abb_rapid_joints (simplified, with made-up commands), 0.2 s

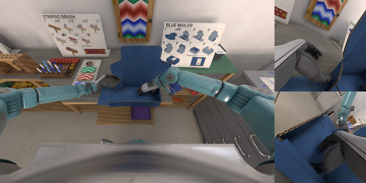R joints 61 36 -78 97 78 -48 -46, 448 -58 18, 19 3 -98, -8 100 1, 50, tips 14 15 124, 20 83 125, 4 77 125. L joints 66 47 -108 76 51 30 97, 528 149 36, 1 -95 -31, -100 -1 0, 63, tips 15 -8 125, 21 -86 125, 4 -87 125. Torso joints 337. Base. Head 0 57. Camera 126 1 539, 54 0 -84, 0 -100 0
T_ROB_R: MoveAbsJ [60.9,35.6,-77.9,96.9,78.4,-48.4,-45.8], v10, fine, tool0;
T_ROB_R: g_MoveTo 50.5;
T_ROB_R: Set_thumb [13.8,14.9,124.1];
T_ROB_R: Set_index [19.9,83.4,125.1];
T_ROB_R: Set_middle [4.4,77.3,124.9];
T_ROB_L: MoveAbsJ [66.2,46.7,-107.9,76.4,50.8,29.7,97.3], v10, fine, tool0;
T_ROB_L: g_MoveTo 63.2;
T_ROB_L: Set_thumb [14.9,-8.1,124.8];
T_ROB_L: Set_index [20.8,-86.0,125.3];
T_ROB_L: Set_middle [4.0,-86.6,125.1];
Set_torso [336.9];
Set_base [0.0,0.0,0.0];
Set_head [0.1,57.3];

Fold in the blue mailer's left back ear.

T_ROB_R: MoveAbsJ [60.3,35.2,-78.6,95.6,78.2,-48.3,-46.6], v50, fine, tool0;
T_ROB_R: g_MoveTo 35.7;
T_ROB_R: Set_thumb [14.8,18.9,124.1];
T_ROB_R: Set_index [20.9,78.6,125.3];
T_ROB_R: Set_middle [4.4,78.3,124.9];
T_ROB_L: MoveAbsJ [61.9,47.4,-102.2,82.7,54.8,24.3,89.1], v200, fine, tool0;
T_ROB_L: g_MoveTo 63.9;
T_ROB_L: Set_thumb [15.1,-7.4,124.8];
T_ROB_L: Set_index [20.8,-86.1,125.3];
T_ROB_L: Set_middle [3.9,-86.5,125.1];
Set_base [0.0,-0.2,0.0];
Set_head [0.2,57.2];
